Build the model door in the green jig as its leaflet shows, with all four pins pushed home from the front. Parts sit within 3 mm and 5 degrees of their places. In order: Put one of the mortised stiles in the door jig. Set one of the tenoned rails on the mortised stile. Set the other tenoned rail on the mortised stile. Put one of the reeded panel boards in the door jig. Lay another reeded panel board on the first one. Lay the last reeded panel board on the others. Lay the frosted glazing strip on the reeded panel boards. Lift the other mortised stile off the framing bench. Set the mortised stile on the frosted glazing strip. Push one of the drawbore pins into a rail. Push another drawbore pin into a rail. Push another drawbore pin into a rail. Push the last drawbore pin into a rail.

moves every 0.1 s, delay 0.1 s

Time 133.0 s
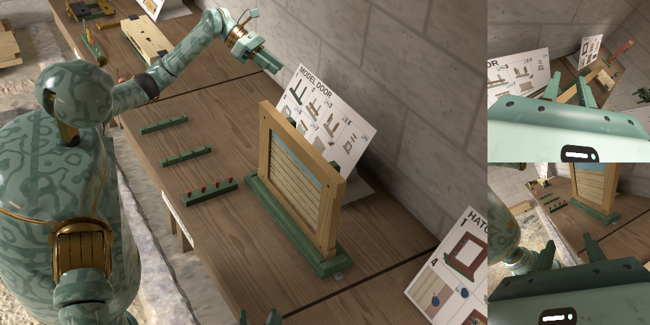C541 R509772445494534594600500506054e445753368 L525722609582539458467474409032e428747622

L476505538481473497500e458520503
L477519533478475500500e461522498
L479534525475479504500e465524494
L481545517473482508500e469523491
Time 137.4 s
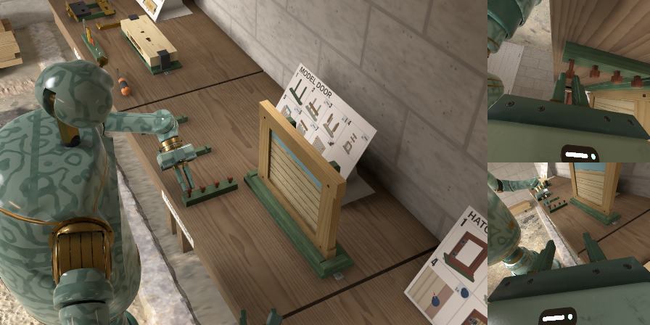C541 R509772445494534594600500506054e445753368 L459817588538563433587500549013e370766611

L503470500504502497500
L506467501508504493500
L511467502514507488500
L515470503520509485500
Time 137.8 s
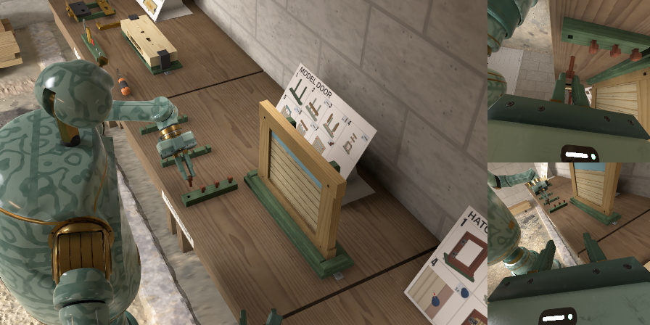C541 R509772445494534594600500506054e445753368 L460805589540567437589490545013e368761614

L517473504524511483500e504500502
L518476504525512484500e507501503
L519478504526513485500e512498506
L520479504527513486500e515494510
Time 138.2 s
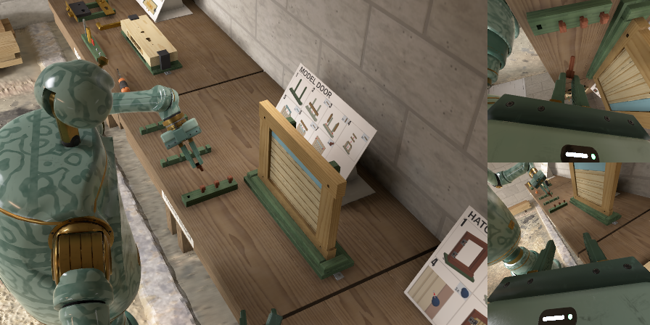C541 R509772445494534594600500506054e445753368 L468794590547575454588458521013e370759616

L520479504527514488500e518491513
L521480504527514490500e522488515
L522480505528514491500e525483516
L522481505528515493500e527479517
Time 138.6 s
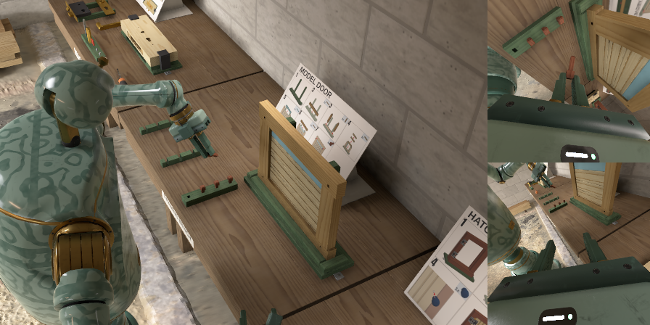C541 R509772445494534594600500506054e445753368 L477786592553581475580443483013e377755621

L522480505528515494500e531479515
L522480505528515496500e533488510
L522481505528515497500e535499504
L522481506529514499500e540508498
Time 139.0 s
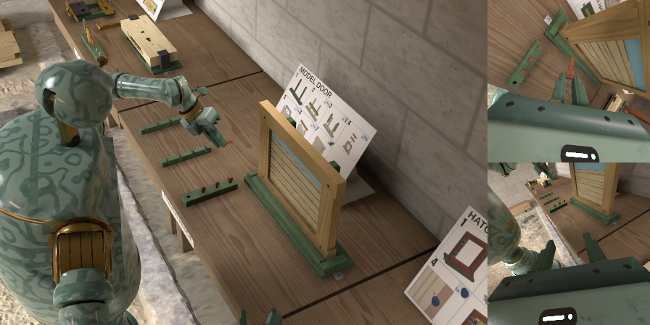C541 R509772445494534594600500506054e445753368 L486778594556583497568452444013e390748627

L523481506529514501500
L524480506529514502500
L527480506526513503500
L528479507522510503500
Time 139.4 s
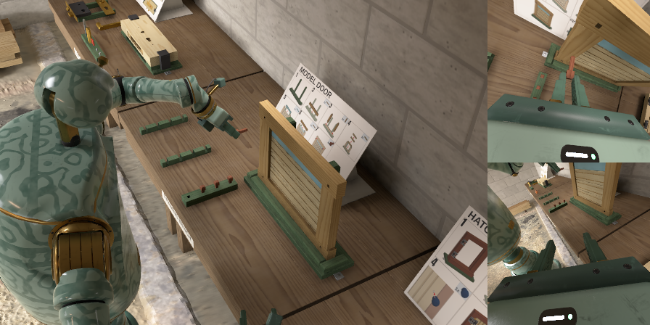C541 R509772445494534594600500506054e445753368 L496770596557580519553482417013e408751626

L523483506514507502500
L516489504507503501500
L508494503
L504497502
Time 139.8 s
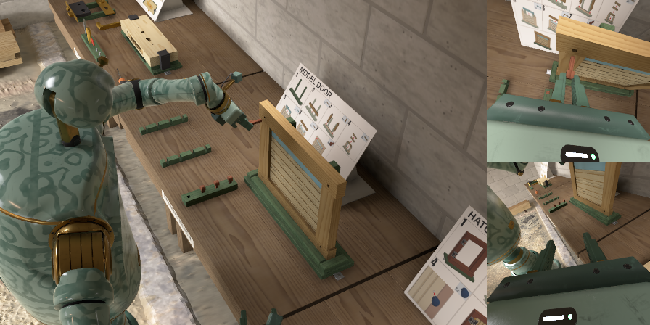C541 R509772445494534594600500506054e445753368 L505765598556577529545500411013e421752622

hold
hold
hold
L502499501
L504498502
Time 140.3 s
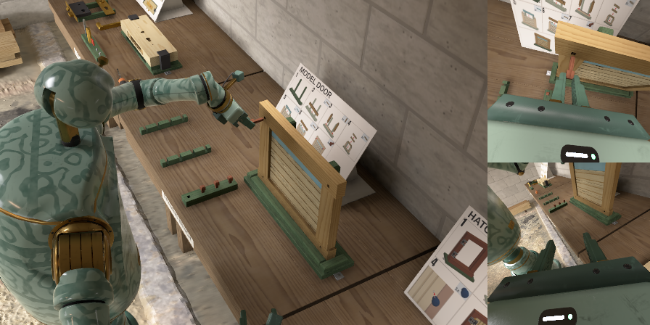C541 R509772445494534594600500506054e445753368 L506764599557577529546500411013e422752622

L505499503
L505499503
L505499503
L504500502
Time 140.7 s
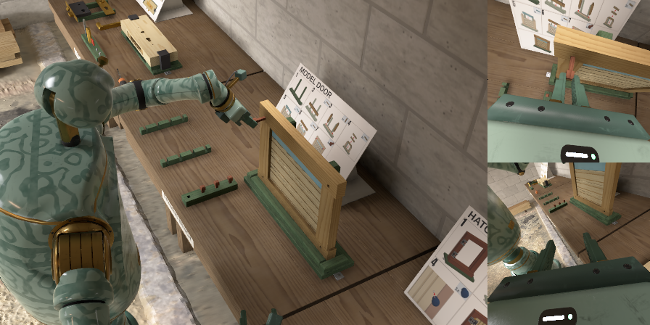C541 R509772445494534594600500506054e445753368 L508764600557577528546499411013e423752621

L503500501
hold
hold
hold
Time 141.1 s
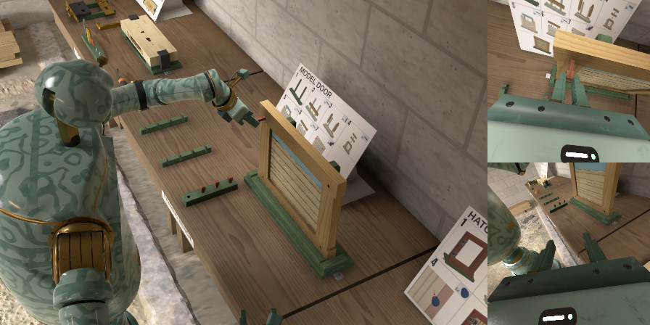C541 R509772445494534594600500506054e445753368 L509764600557577529546499411013e424752621

L503500502
L507500504
L510500506
L510500506
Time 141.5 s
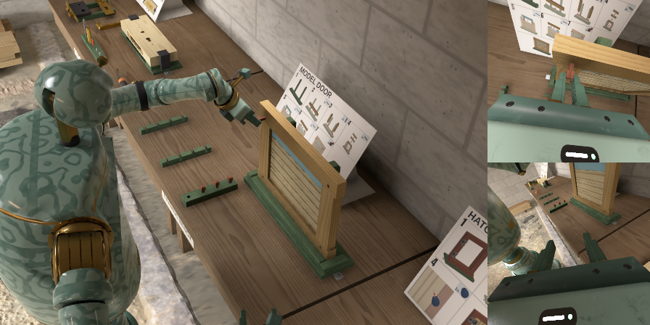C541 R509772445494534594600500506054e445753368 L511764601557577529546499411013e425753621

L508500505
L506500503
L504500502
hold
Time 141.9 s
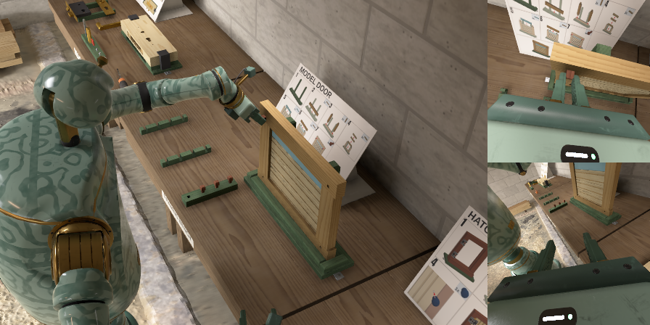C541 R509772445494534594600500506054e445753368 L514764603556578528546500411013e426753620

hold
L503500502500500499519
hold
hold
hold
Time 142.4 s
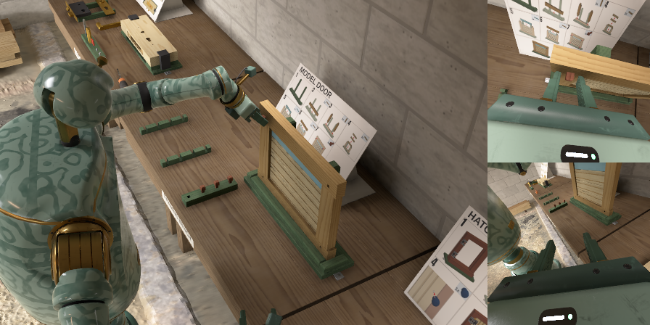C541 R509772445494534594600500506054e445753368 L515764603557577528545499411032e427753620

L498498499
L492497496
L484494492500500501500
L478492489
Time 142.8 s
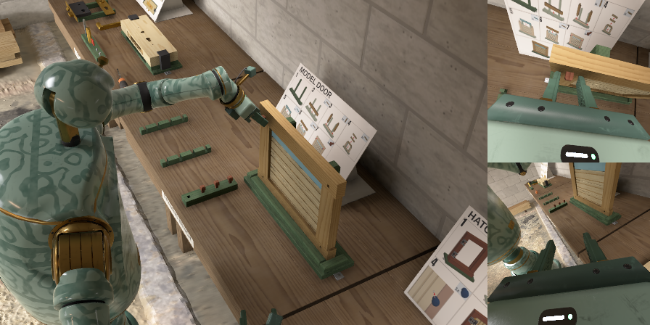C541 R510772445494534594600500506054e445753368 L514763603557577528545499411032e426753620

L476494489499499500500
L475504492494497499500e480499508
L474515496489495498500e470503508
L475522498481491497500e461503509
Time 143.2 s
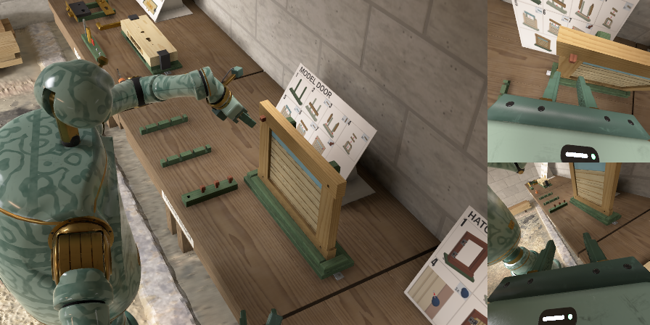C541 R509772445494534594600500506054e445753368 L504762598557578527547496412032e421750623

L478523499475488497500e459499508
L480523500472486497500e459496506
L482523500471485498500e461495504
L483522499471485500500e463495503
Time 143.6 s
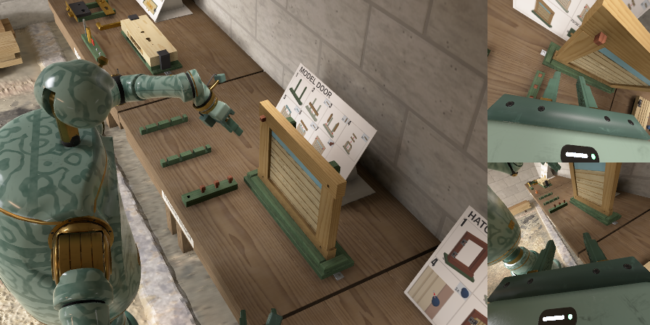C541 R509772445494534594600500506054e445753368 L495771598557582510560467427032e404751626

L483522499471485502500e467496500
L483522500471485503500e470500497
L483523500472486505500e473507494
L483523500472486506500
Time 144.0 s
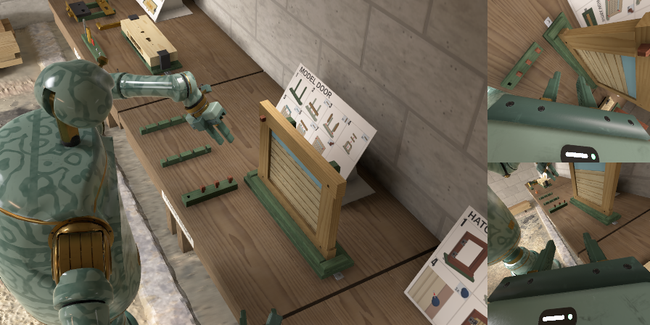C541 R509772445494534594600500506054e445753368 L488781598555582488574445461032e390749626

L484522500473486508500
L484523500473486510500
L484522499473486511500
L484522499474486512500e490510492
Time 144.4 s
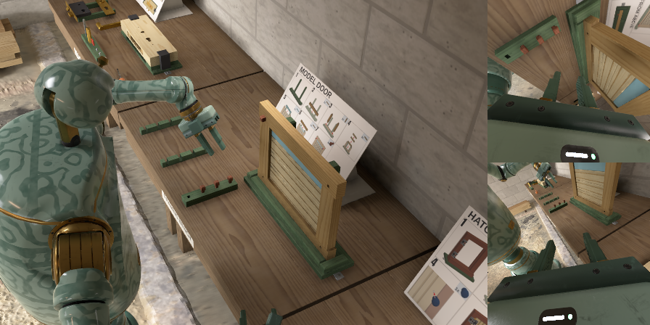C541 R509772445494534594600500506054e445753368 L481790599551579466584446501032e381754623

L484522499475487514500e494508494
L484523499474488516500
L485524499475489516500
L484527499478490515500
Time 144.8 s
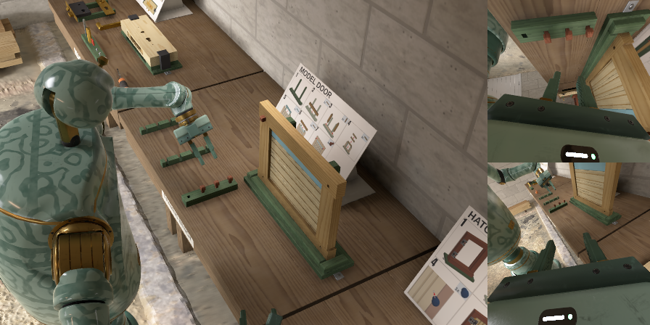C541 R509772445494534594600500506054e445753368 L474800598544572446589470534032e378757621

L484529499482492514500
L489524498489495510500
L494516497495498505500
L498509497
